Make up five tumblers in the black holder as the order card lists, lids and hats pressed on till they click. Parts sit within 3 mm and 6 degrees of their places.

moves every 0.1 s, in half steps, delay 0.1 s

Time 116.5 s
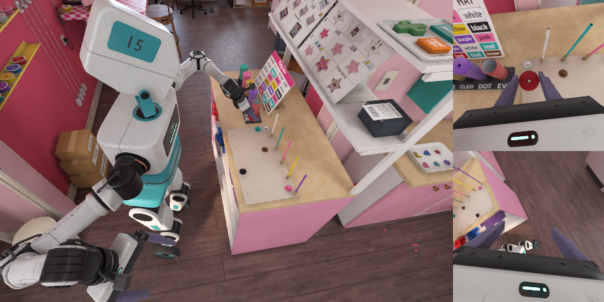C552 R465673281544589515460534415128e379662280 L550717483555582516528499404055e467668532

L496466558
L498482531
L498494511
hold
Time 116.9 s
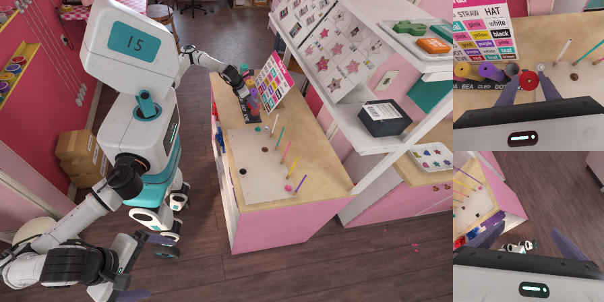C552 R465673281544589515460534415128e379662280 L549709496555582517530500405055e458664535

hold
L516504528
L531508558
L534512564498500499500
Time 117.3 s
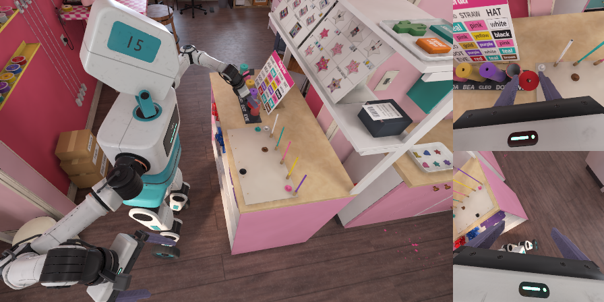C552 R465673281544589515460534415128e379662280 L550709498555582518530501405055e457664535

L530510559
L521508543
L513510526
L506514513
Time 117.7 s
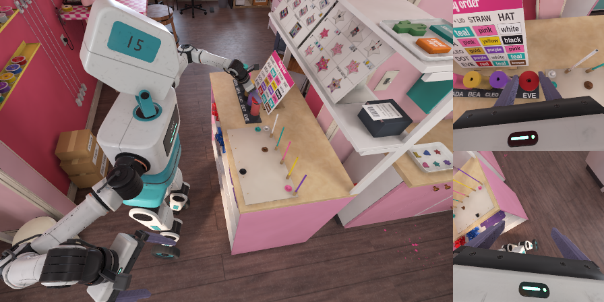C552 R465673281544589515460534415128e379662280 L557712511555582517530500405055e455663536

L502518504
L500522500
L500522500
L500514500
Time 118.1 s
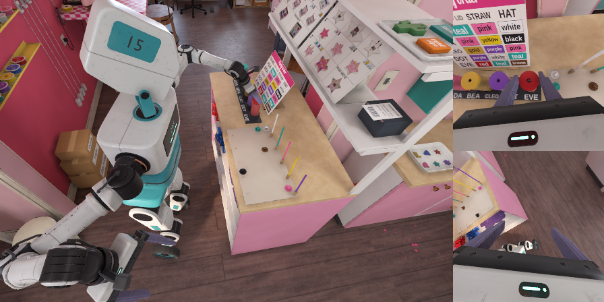C552 R465673281544589515460534415128e379662280 L558716512555582517530500405055e454664536

hold
hold
L498514499
L500520500
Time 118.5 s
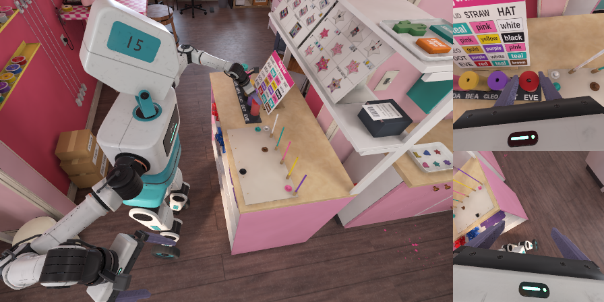C552 R465673281544589515460534415128e379662280 L558717512555581517530500405055e454664536

L498526499
L500528500
L500530500
hold
